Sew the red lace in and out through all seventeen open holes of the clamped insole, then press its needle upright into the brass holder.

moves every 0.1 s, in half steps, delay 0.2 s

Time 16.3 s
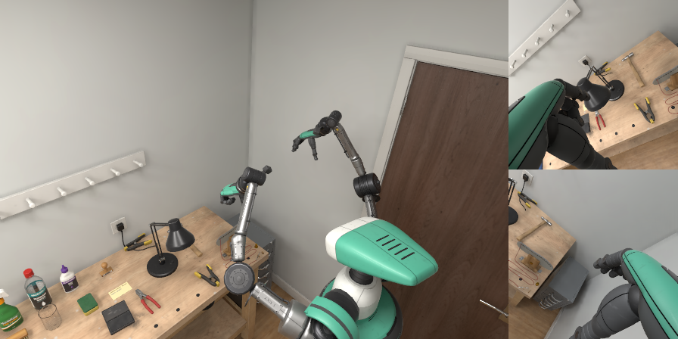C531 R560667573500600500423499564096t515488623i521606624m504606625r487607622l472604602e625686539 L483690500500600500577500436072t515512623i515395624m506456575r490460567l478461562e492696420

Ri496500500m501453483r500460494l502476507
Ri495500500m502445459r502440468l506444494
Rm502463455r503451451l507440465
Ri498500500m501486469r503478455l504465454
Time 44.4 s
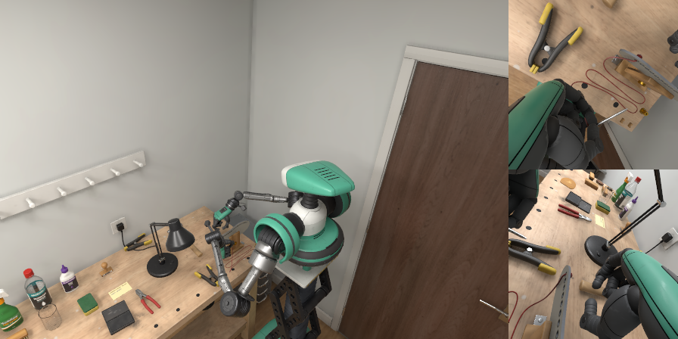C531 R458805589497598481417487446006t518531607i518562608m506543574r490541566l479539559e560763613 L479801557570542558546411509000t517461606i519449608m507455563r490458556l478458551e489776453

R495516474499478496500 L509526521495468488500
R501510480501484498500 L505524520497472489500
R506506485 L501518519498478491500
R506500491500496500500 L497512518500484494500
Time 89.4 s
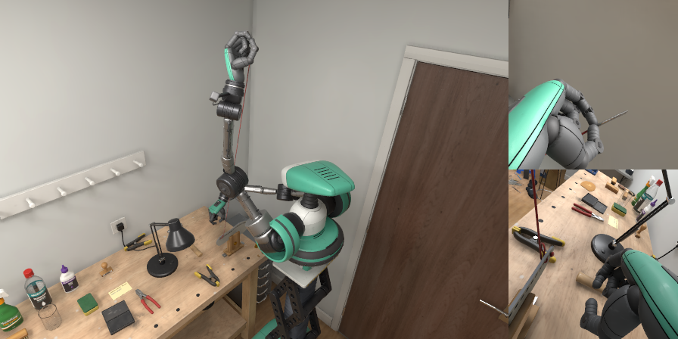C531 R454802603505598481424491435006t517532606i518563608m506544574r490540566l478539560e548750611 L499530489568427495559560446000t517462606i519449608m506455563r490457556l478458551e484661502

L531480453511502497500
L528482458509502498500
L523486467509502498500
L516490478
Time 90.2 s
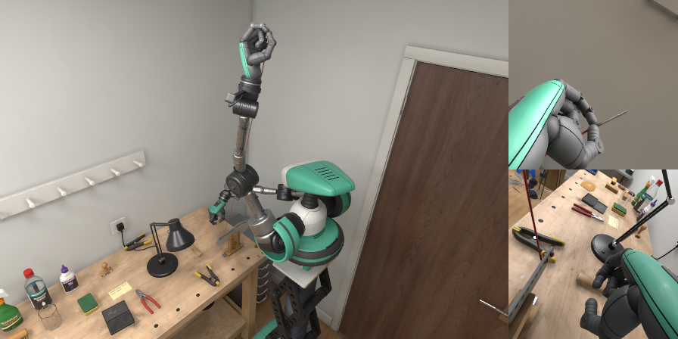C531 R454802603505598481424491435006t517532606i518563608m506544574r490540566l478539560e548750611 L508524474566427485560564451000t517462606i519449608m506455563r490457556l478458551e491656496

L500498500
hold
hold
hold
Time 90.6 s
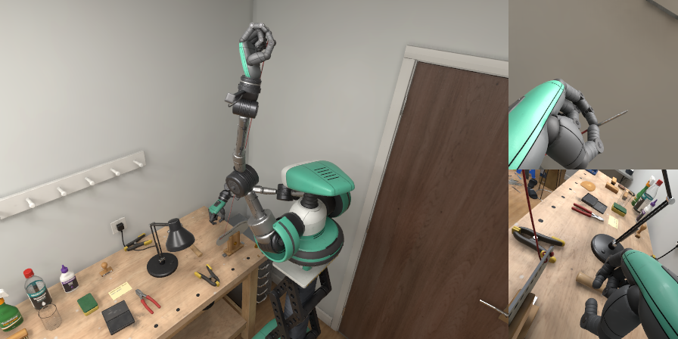C531 R454802603505598481424491435006t517532606i518563608m506544574r490540566l478539560e548750611 L507524474566427485560564451000t517462606i519449608m506455563r490457556l478458551e491656496

hold
hold
hold
hold
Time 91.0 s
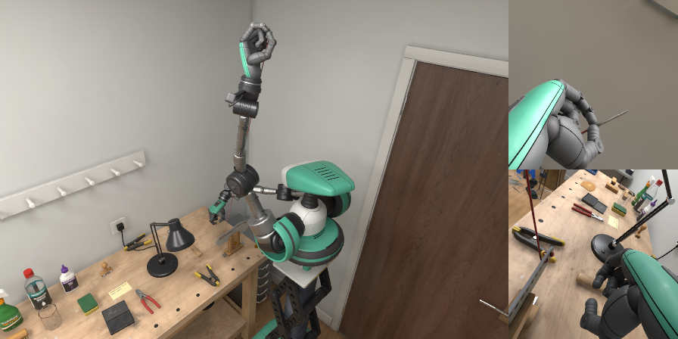C531 R454802603505598481424491435006t517532606i518563608m506544574r490540566l478539560e548750611 L508524474566427485560564451000t517462606i520449608m506455563r490457556l478458551e491656496

hold
hold
hold
hold
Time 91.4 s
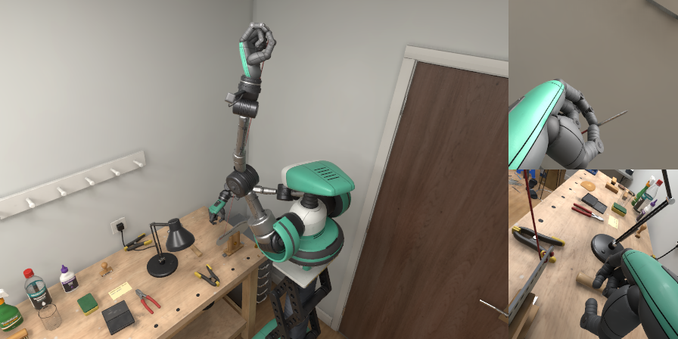C531 R454802603505598481424491435006t517532606i518563608m506544574r490540566l478539560e548750611 L508524474566427485560564451000t517462606i520449608m506455563r490457556l478458551e491656496

hold
hold
hold
hold
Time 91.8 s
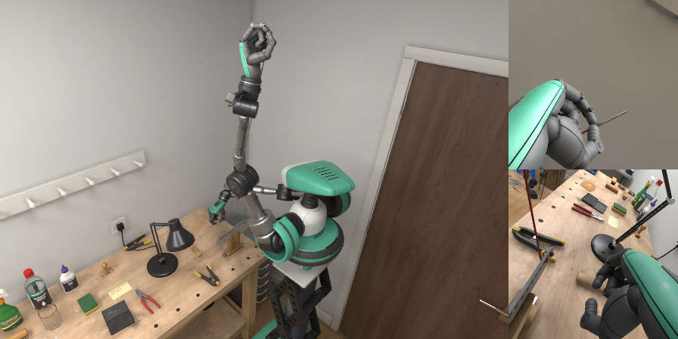C531 R454802603505598481424491435006t517532606i518563608m506544574r490540566l478539560e548750611 L508524474566427485560564451000t517462606i519449608m506455563r490457556l478458551e491656496

hold
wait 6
L496504507
L488508520498500501500
L474516541491500502500
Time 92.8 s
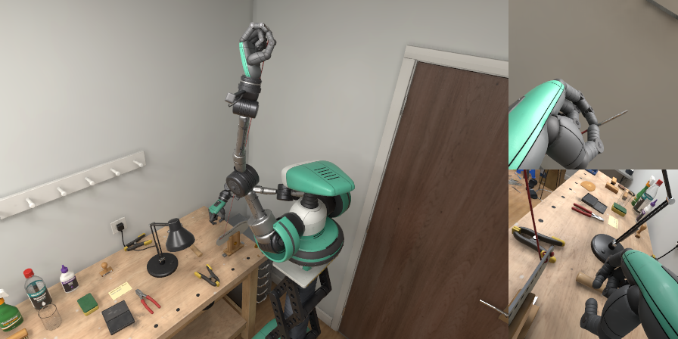C531 R454802603505598481424491435006t517532606i518563608m506544574r490540566l478539560e548750611 L508524474566427485560564451000t517462606i519449608m506455563r490457556l478458551e491656496

L461524560487498503500
L450534576482498504500
L446540583480498505500
L448546585479498507500
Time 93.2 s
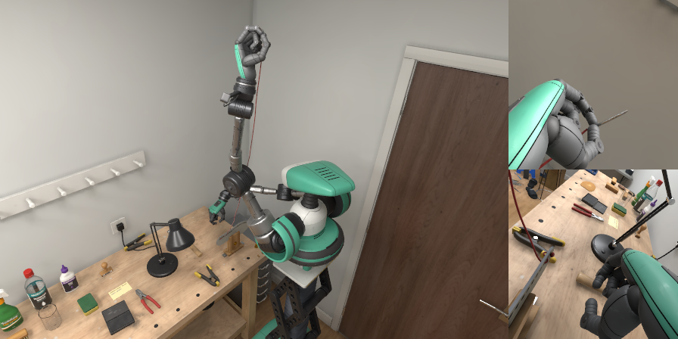C531 R454802603505598481424491435006t517532606i518563608m506544574r490540566l478539560e549750611 L502528484567427490559561448000t517462606i519449608m506455563r490457556l478458551e484660502

L450550584479496507500e455544527
L454552585479496507500e458546524
L457554584479496507500
L459556584479496507500
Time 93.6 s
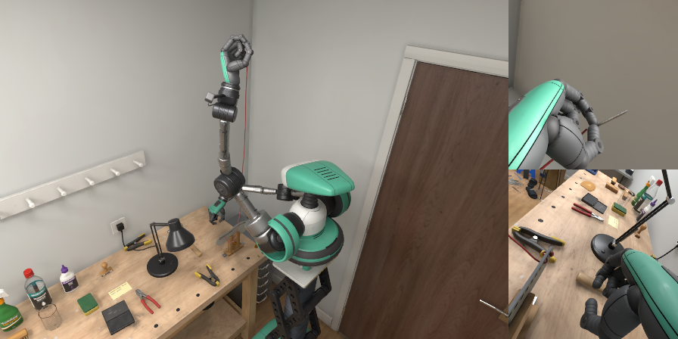C531 R454802603505598481424491435006t517532606i518563608m506544574r490540566l478539560e549750611 L491538502570428503558555440000t517462606i519449608m506455563r490457556l478458551e475670509

L459558582478498506500
L461562583478498506500
L466566580479498507500
L468570578482500505500
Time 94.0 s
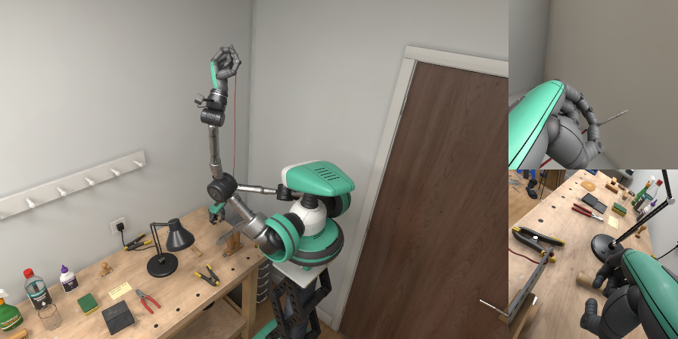C531 R454802603505598481424491435006t517532606i518563608m506544574r490540566l478539560e549750611 L483548518572432513558549434000t517462606i519449608m506455563r490457556l478458551e470677513

L471572577482502505500
L476576574484502506500
L481580571485502508500
L486584569485504508500
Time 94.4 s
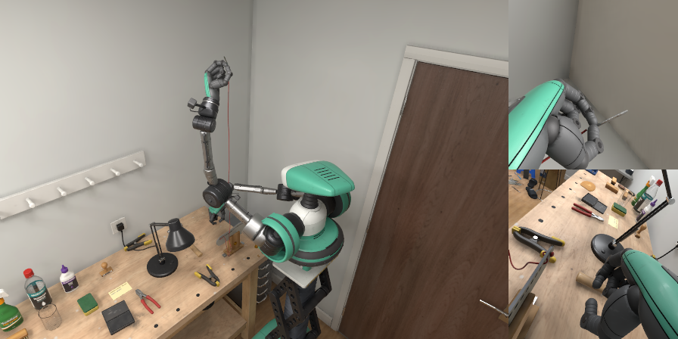C531 R454802603505598481424491435006t517532606i518563608m506544574r490540566l478539560e549750611 L476563535574437522556541428000t517462606i519449608m506455563r490457556l478458551e465688518

L493588564485504508500
L498590560487504511500
L503594557488504513500
L506596553489504511500
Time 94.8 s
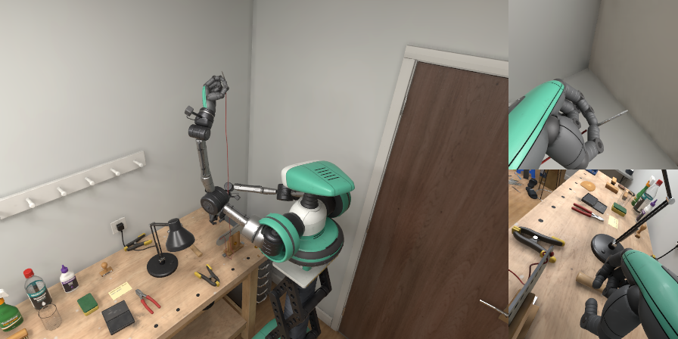C531 R454802603505598481424491435006t517532606i518563608m506544574r490540566l478539560e549750611 L473584551578444527552535422000t517462606i519449608m506455563r490457556l478458551e461706524

L509598550489504511500
L512598547487502509500
L513600543484502504500
L514602539482504499500
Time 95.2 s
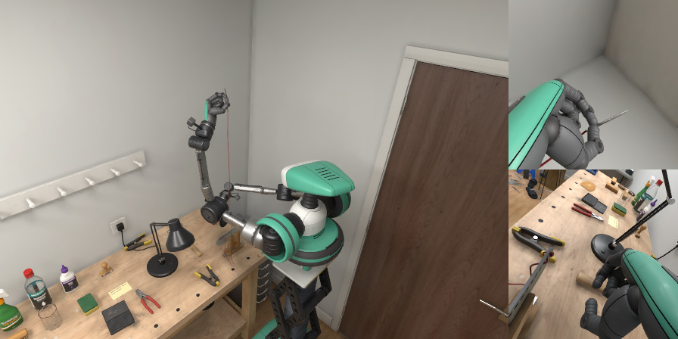C531 R454802603505598481424491435006t517532606i518563608m506544574r490540566l478539560e549750611 L475604562583453529547533418000t517462606i519449608m506455563r490457556l478458551e461722527

L515604537481504495500
L517604538479504494500
L517604536479504492500
L518604534477504492500
